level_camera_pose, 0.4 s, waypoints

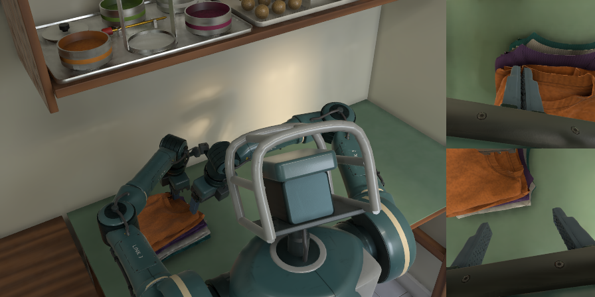R -78 896 981, -24 92 30, 77 -1 63, 85. L -185 988 1116, -10 98 19, 47 21 -85, 3. Base. Camera 1075, -2 59 80, 100 4 0
R481724495476592530577499563085 L454747529490598519547521415003 B500500500

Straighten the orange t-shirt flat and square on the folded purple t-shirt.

L454745530490598519551521417005
